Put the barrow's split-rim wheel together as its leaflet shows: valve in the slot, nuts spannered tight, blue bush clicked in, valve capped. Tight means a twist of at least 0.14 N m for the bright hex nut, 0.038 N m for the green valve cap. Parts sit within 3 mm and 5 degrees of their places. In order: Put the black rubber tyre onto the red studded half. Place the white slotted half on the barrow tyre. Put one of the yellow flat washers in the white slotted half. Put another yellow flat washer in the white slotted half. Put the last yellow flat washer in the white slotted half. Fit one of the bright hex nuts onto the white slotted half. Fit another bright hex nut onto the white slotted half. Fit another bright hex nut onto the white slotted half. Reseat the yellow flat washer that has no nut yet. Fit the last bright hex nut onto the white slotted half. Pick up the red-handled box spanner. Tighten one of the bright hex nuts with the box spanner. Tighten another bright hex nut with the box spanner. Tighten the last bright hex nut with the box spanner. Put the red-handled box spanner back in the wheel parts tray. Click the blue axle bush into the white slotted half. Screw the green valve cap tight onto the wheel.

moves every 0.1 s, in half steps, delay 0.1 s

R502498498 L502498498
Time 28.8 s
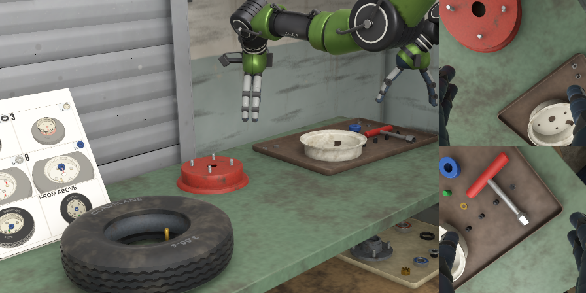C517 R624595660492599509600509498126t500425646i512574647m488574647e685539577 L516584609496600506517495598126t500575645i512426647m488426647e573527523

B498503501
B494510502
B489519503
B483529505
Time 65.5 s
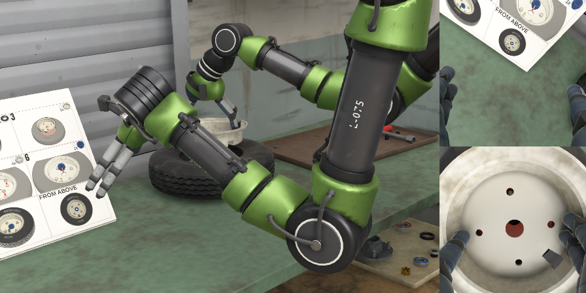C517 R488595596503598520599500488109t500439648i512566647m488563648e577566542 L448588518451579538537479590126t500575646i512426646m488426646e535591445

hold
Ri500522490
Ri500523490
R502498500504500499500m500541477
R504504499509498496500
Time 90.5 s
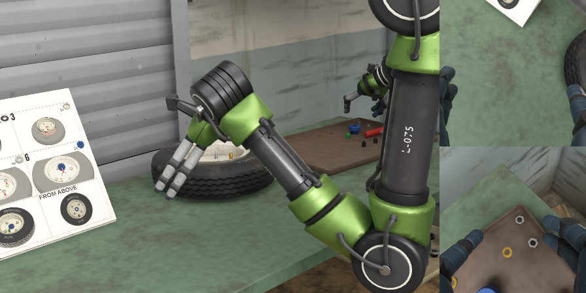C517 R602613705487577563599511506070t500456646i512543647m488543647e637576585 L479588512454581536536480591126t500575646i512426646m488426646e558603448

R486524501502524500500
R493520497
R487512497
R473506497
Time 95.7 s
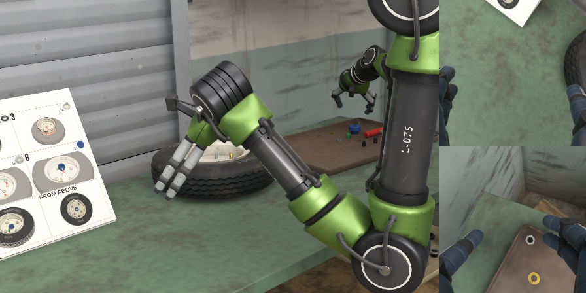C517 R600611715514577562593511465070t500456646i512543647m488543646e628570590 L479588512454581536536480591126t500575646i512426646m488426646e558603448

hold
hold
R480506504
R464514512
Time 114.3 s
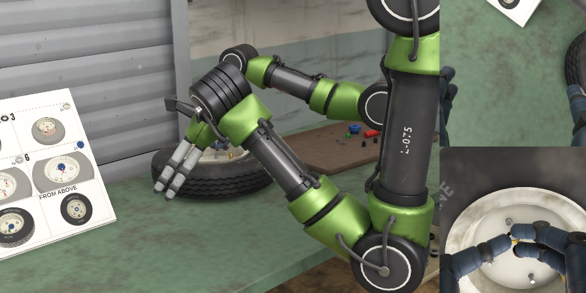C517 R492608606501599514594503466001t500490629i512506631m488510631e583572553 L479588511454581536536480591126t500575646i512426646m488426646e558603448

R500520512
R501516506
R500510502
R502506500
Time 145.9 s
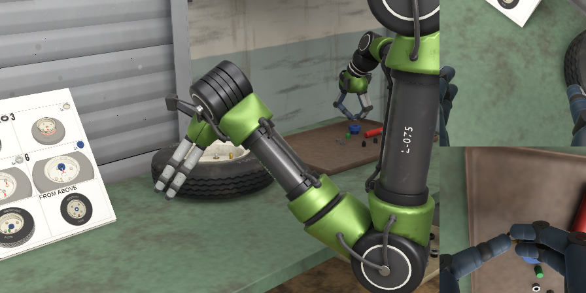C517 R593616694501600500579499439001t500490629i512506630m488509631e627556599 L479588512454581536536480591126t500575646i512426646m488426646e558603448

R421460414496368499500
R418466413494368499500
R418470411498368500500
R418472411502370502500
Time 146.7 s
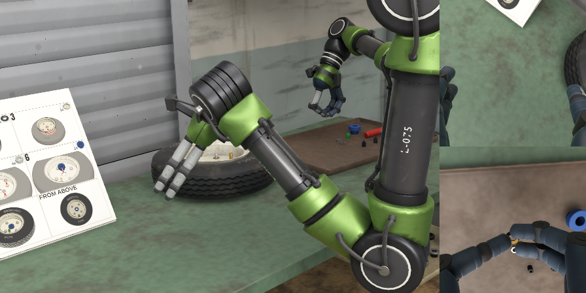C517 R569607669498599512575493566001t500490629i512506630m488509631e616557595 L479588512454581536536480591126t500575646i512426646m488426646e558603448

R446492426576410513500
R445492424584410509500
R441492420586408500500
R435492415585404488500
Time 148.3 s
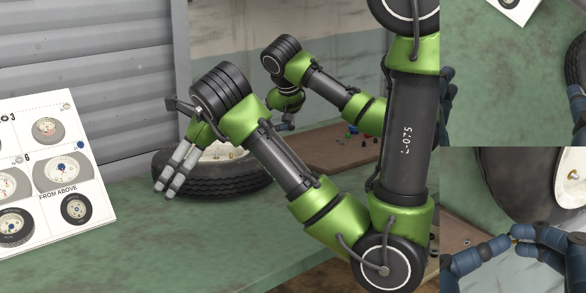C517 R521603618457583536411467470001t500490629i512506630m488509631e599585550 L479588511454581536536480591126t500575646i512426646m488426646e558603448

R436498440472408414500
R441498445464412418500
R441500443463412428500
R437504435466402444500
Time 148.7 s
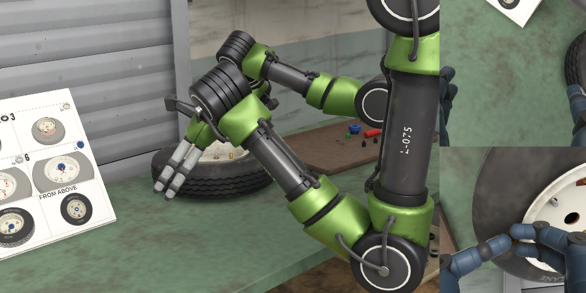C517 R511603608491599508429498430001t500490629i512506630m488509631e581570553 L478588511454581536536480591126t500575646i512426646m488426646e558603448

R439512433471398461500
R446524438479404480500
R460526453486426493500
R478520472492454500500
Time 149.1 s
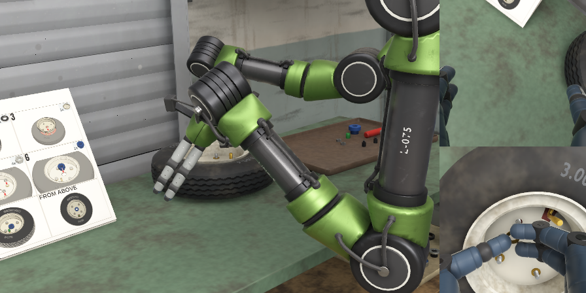C517 R502606597513599493474497403001t500490629i512506630m488509631e570556551 L478588511454581536536480591126t500575646i512426646m488426646e558603448

R491510488
hold
hold
R502498500500500502500
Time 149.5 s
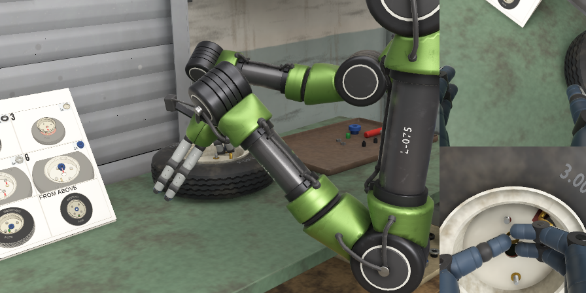C517 R499608595514599493488495401001t500490629i512506630m488509631e570557549 L478588511454581536536480591126t500575646i512426646m488426646e558603448

R504498499
R516504501
R529512504
R529520504
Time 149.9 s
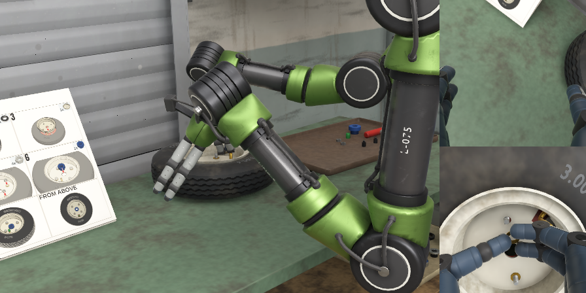C517 R500608595514599493488495401001t500490629i512506630m488509631e570558549 L478588511454581536536480591126t500575646i512426646m488426646e558603448

R521522504
R511518502
R504512501
R502506500
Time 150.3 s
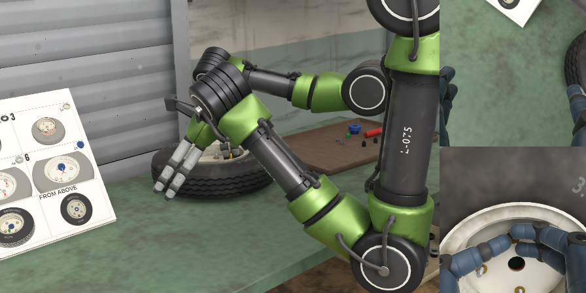C517 R503611595514599493488495401001t500490629i512506630m488509631e573562549 L478588511454581536536480591126t500575646i512426646m488426646e558603448

hold
R504500497
R505502497
R506502499
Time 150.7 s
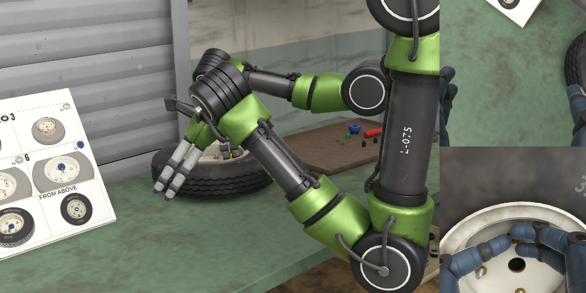C517 R503612595514599493488495401001t500490629i512506630m488509631e573562549 L478588511454581536536480591126t500575646i512426646m488426646e558603448

R506502501
R504504501
hold
R504504499
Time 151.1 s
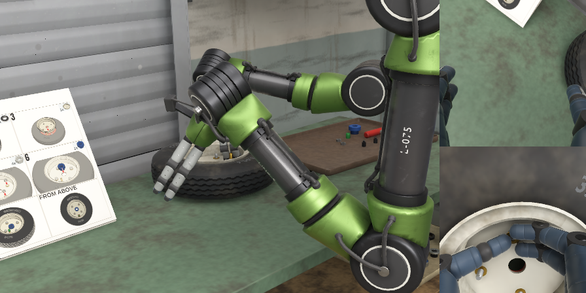C517 R503612596514599493488494401001t500490629i512506630m488509631e573562549 L478588511454581536536480591126t500575646i512426646m488426646e558603448

hold
hold
R500498498
R500496498
R499496496
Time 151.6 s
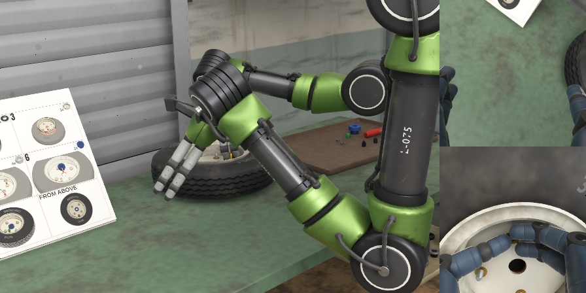C517 R503613596514599493488494401001t500490629i512506630m488509631e573562549 L478588511454581536536480591126t500575646i512426646m488426646e558603448

hold
R503496495
R505498495
hold
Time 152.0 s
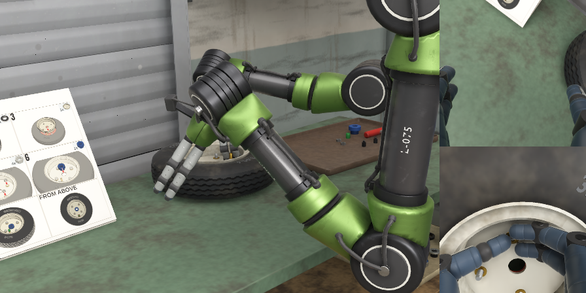C517 R503612595514599493488494401000t500489629i512505630m488509630e573562549 L479588511454581536536480591126t500575646i512426646m488426646e558603448

R507498496
R508498498
R506498501
R505498503
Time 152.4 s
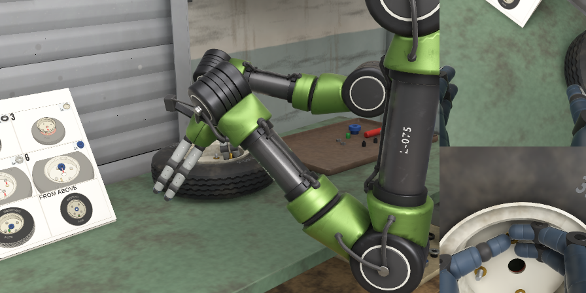C517 R503612595514599493488495401000t500489629i512505629m488508630e574563549 L478588511454581536536480591126t500575646i512426646m488426646e558603448

R503498504
R500498502
hold
hold
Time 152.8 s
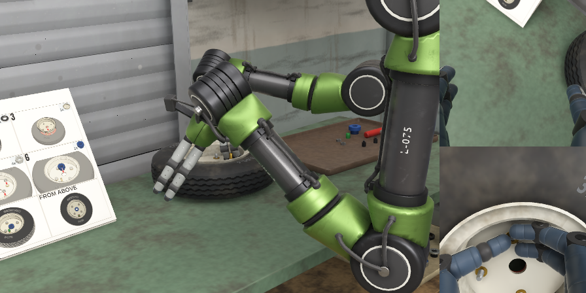C517 R503612596514599493488495401001t500489629i512505630m488509630e573562549 L478588511454581536536480591126t500575646i512426646m488426646e558603448

R502498498
R504500497
R504502497
R504502497
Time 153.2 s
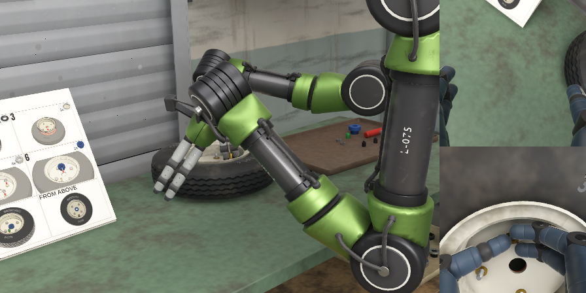C517 R503612596514599493488495401001t500489629i512505630m488509630e573562549 L478588511454581536536480591126t500575646i512426646m488426646e558603448

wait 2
R504494497
R502486498
R492474493
R484464491
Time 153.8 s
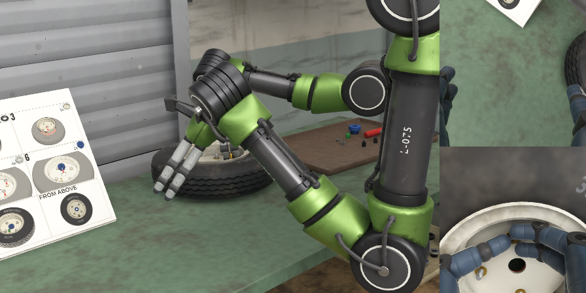C517 R503612595514599493488494401001t500489629i512506630m488509630e573563549 L478589511454581536536480591126t500575646i512426646m488426646e558603448

R486470491
R492482493
hold
hold
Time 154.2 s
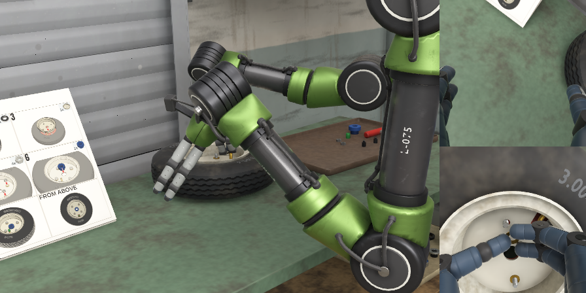C517 R500608594514599493488495401001t500489629i512506630m488509630e571560549 L478588511454581536536480591126t500575646i512426646m488426646e558603448

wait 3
R504498501
hold
hold
R513508505
R520514510
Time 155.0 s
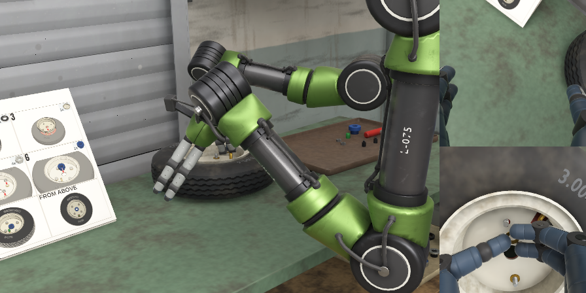C517 R500608594514599493488495401001t500489629i512506630m488509630e571560549 L478588511454581536536480591126t500575646i512426646m488426646e558603448

R520522510
R514520507
R509518504
R504512501
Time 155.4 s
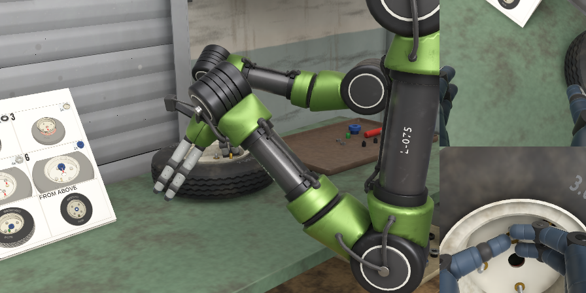C517 R503611596514599493488495401001t500489629i512506630m488509630e573562549 L478588511454581536536480591126t500575646i512426646m488426646e558603448

R502506500
R502502498
R504500497
hold
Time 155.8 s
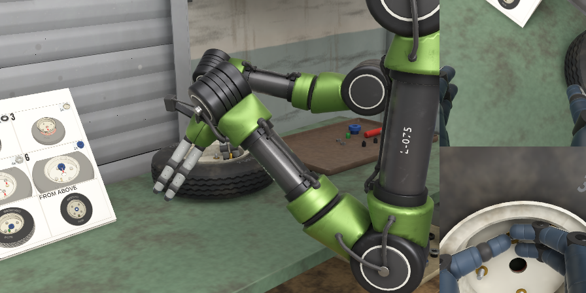C517 R503612596514599493488495401001t500489629i512506630m488509630e573562549 L478588511454581536536480591126t500575646i512426646m488426646e558603448

R506500499
R504500501
R504502501
R502502502
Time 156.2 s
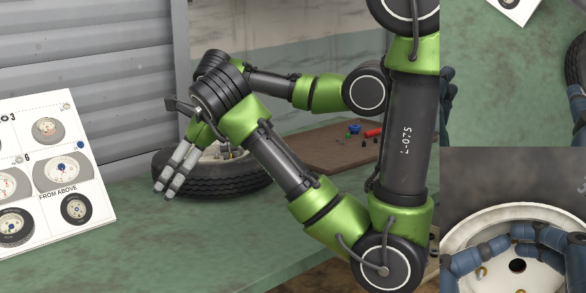C517 R503612596514599493488495401001t500489629i512506630m488509630e573563549 L478588511454581536536480591126t500575646i512426646m488426646e558603448

R502502500
hold
hold
Ri500501501
Rt500501500m500499500
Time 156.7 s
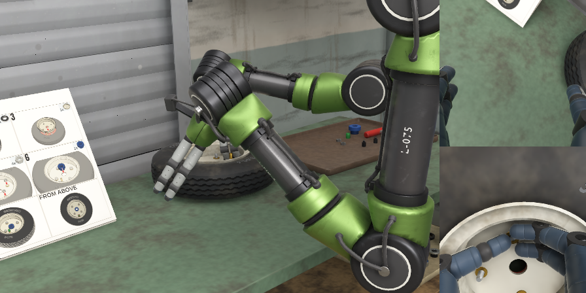C517 R503613596514599493488494401001t500490629i512506630m488509630e573562549 L479588511454581536536480591126t500575646i512426646m488426646e558603448

Rt500499500i500501500m500501500
Rt500497500i500502500m500502500
Rt500496500i500504500m500504500
Rt500495500i500505500m500505500
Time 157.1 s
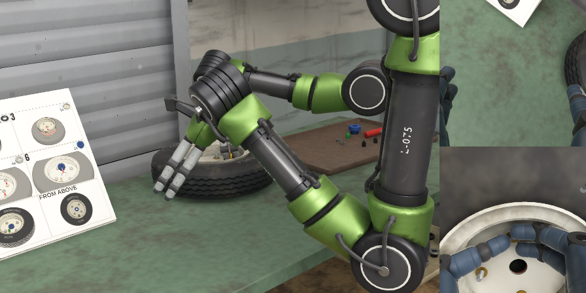C517 R503613596514599493488494401003t500488629i512506629m488510631e573562549 L479588511454581536536480591126t500575646i512426646m488426646e558603448

Rt500497500i500506501
R502498498i500506501
Ri500506501
Ri500507502
R501496496i500507502
R501484496i500507503
R504470497i500507503
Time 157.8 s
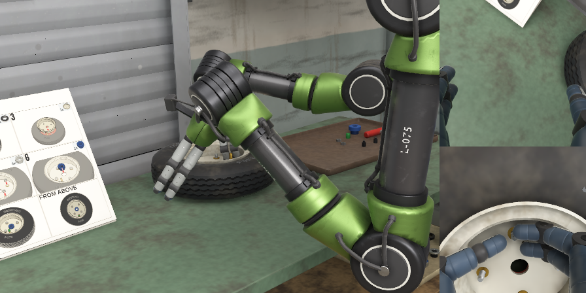C517 R503613596514599493488494401010t500485629i512509628m488514631e573562549 L479588511454581536536480591126t500575646i512426646m488426646e558603448

R509448504500498502500i500507502
R519436521501492504500
R541442559501484506500i500501500
R563458595502476508500i500499500
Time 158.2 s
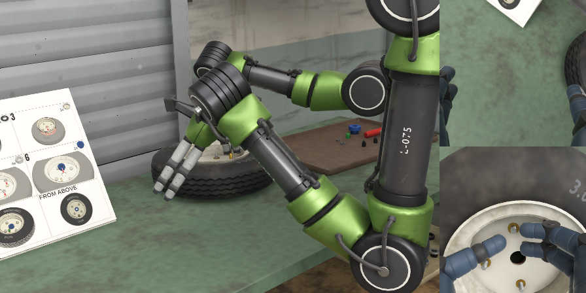C517 R503607597513599493489495401013t500485629i512516631m488514631e574563550 L478588511454581536536480591126t500575646i512426646m488426646e558603448

R581484624502470510500i500498500
R588504637502468512500
R590524639502468512500
R590538639504468511500
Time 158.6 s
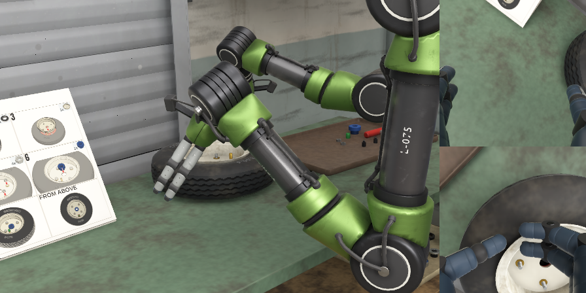C517 R514603614509600495504495400013t500485629i512515631m488514631e582569557 L478588511454581536536480591126t500575646i512426646m488426646e558603448

R587552635504466511500
R584562630504466511500
R575564613504470511500
R562558591504476509500
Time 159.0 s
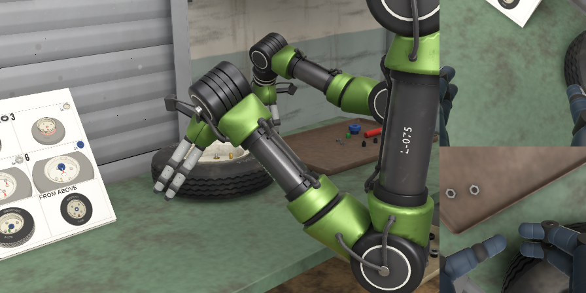C517 R527610636504600498523497403013t500485629i512514631m488514631e593573565 L479588511454581536536480591126t500575646i512426646m488426646e558603448

R541538559
R523520530503492504500
hold
hold
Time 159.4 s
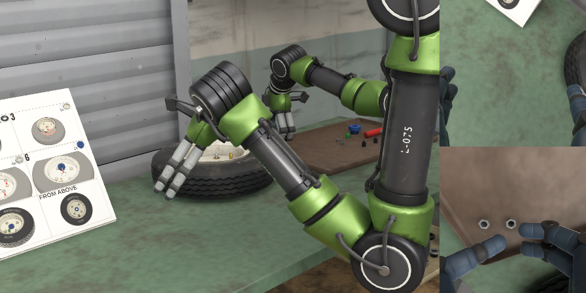C517 R535617648500600499533499406013t500485629i512514631m488514631e599575569 L479588512454581536536480591126t500575646i512426646m488426646e558603448

hold
hold
R532500506500516500500t500495500i500505500m500505500
R566498513500532500500
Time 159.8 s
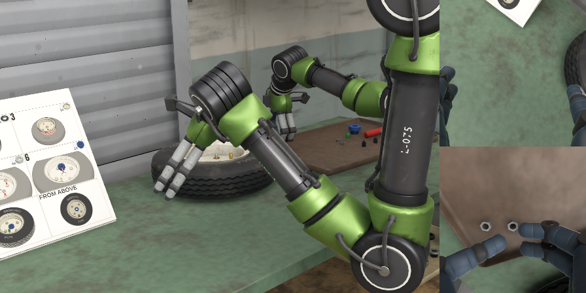C517 R535618648500600500533500406013t500485629i512514631m488515631e599575569 L479588511454581536536480591126t500575646i512426646m488426646e558603448

R609498522500552500500i500504500m500504500
R641498530502568500500
R663500536500578500500
R669498538500582500500
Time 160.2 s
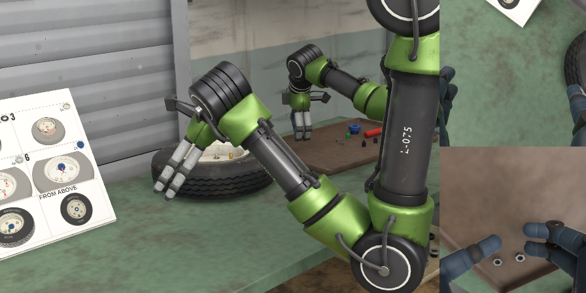C517 R552618652499600500506500400022t500480629i512519631m488519631e605579568 L479588511454581536536480591126t500575646i512426646m488426646e558603448

R656498535500576500500
R632498528500564498500
R587498517500542498500
R547498509
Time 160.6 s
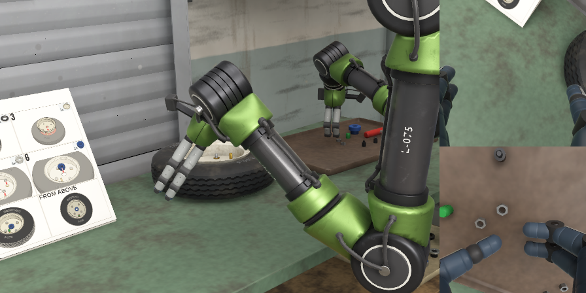C517 R576618658499600500466500406022t500480629i512519631m488519631e614583569 L479588512454581536536480591126t500575646i512426646m488426646e558603448

hold
hold
hold
hold
hold
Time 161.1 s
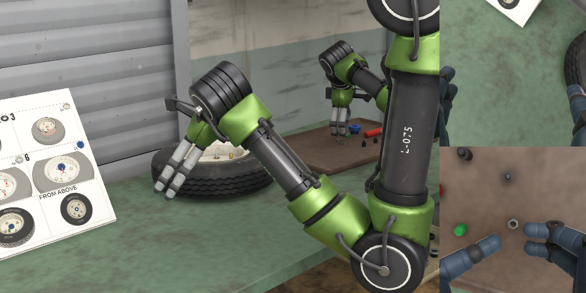C517 R579618659500600500461500408022t500480629i512519631m488519631e615583570 L479588512454581536536480591126t500575646i512426646m488426646e558603448

hold
R500498498
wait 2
R503514495
R507528494
R507538494
R505536495
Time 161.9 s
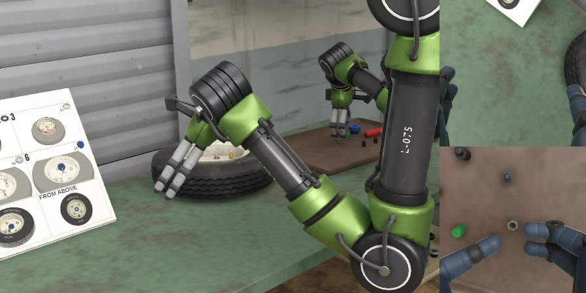C517 R579620658500600500461500408022t500480629i512519631m488519631e616583569 L479588511454581536536480591126t500575646i512426646m488426646e558603448

R502528498
R502522498
hold
hold
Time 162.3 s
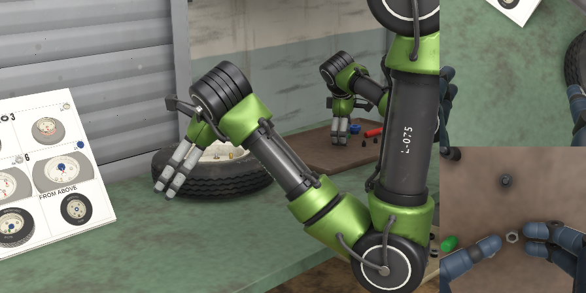C517 R580625658500600500461500408022t500480629i512519631m488519631e616584568 L479588511454581536536480591126t500575646i512426646m488426646e558603448

Rt500500501
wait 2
Rt500504501i500495500m500495500
hold
Rt500504501i500495500m500495500
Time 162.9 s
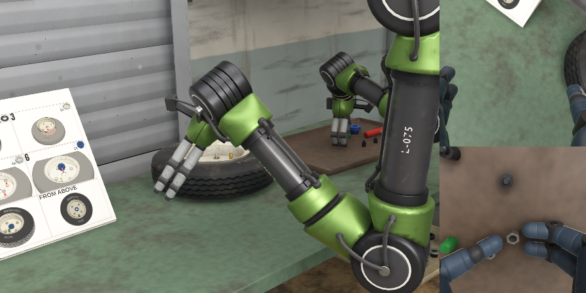C517 R580625658500600501461500408018t500482629i512517631m488517631e616585568 L479588511454581536536480591126t500575646i512426646m488426646e558603448

Rt500504501i500495500m500495500
Rt500504501i500495500m500495500
Rt500504501i500495500m500495500
Rt500504501i500494500m500495500
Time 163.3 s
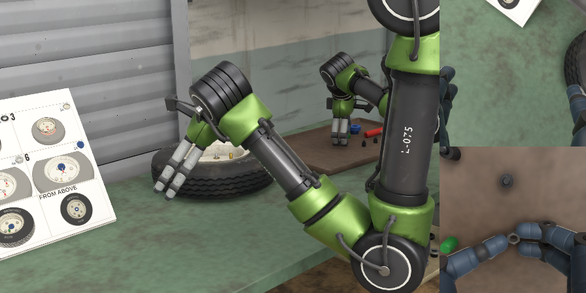C517 R580625658500600501461500408007t500487629i512511631m488511631e616585568 L479588511454581536536480591126t500575646i512426646m488426646e558603448

Rt500504501i500494500m500495500
Rt500499501i500499500m500495500
Rt500501499i500499498m500499498
R502500498m500499498
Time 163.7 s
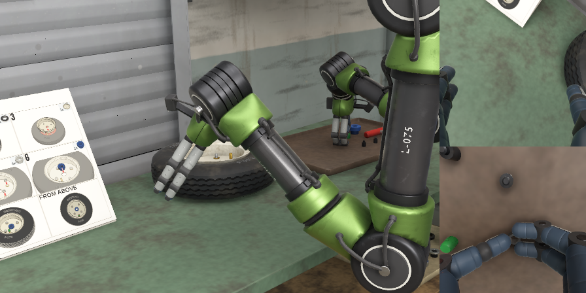C517 R580625658500600501461500408002t500489630i512508632m488508632e616585568 L479588511454581536536480591126t500575646i512426646m488426646e558603448

R502490498m500500498
R497474495500500498500t500501500
R490456490500498498500
R472442475497496496500
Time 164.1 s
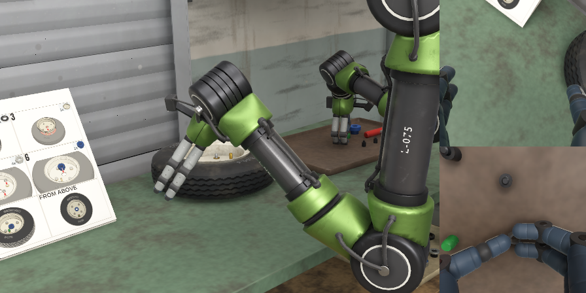C517 R580623658500600500461500408002t500489629i512508630m488509630e616585568 L479588512454581536536480591126t500575646i512426646m488426646e558603448

R445432454497492495500
R414430432494488493500
R390434413492484491500
R375444399492484491500
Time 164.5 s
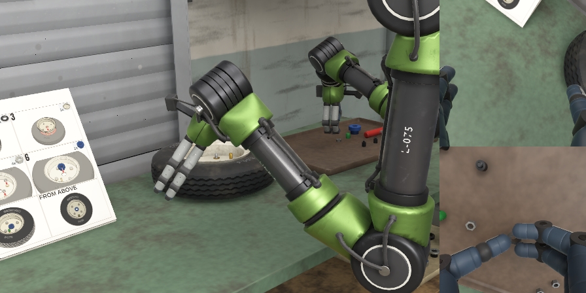C517 R571613651503600499465500406002t500489629i512508630m488509630e612583568 L479588511454581536536480591126t500575646i512426646m488426646e558603448

R365452391492484491500
R362460388490484492500
R360468386490484492500
R360474386490482492500
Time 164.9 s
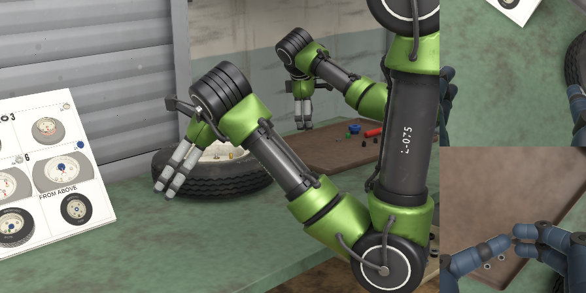C517 R549606634508600495473497404002t500489629i512508630m488509630e601579564 L479588511454581536536480591126t500575646i512426646m488426646e558603448

R358480387490482492500
R360486386490484492500
R360492386490484492500
R360500388489484494500
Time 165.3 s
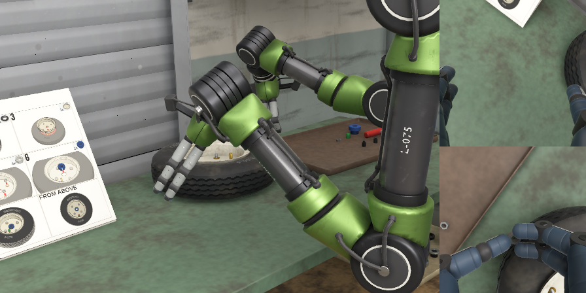C517 R527603616514599491482493402002t500489629i512508630m488509630e587572559 L479588511454581536536480591126t500575646i512426646m488426646e558603448

R363508390489484494500
R382516404491486496500
R411528425493488497500
R445528450496492499500
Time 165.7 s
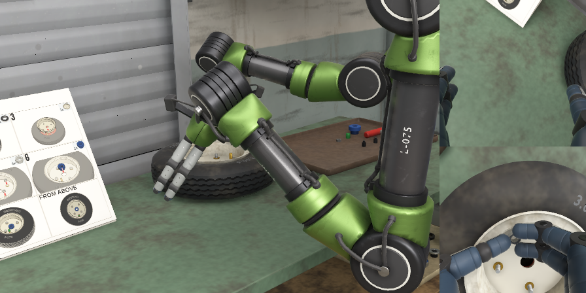C517 R505605599519597486490488401002t500489629i512508630m488509630e573559554 L478588511454581536536480591126t500575646i512426646m488426646e558603448

R472520475
hold
hold
hold
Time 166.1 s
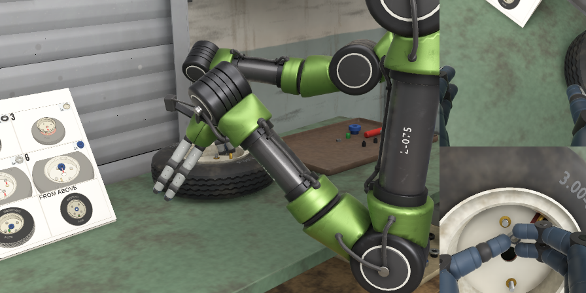C517 R500608594520597486493487401002t500489629i512508630m488509630e568552552 L478588511454581536536480591126t500575646i512426646m488426646e558603448

hold
hold
R504498499
R506498499
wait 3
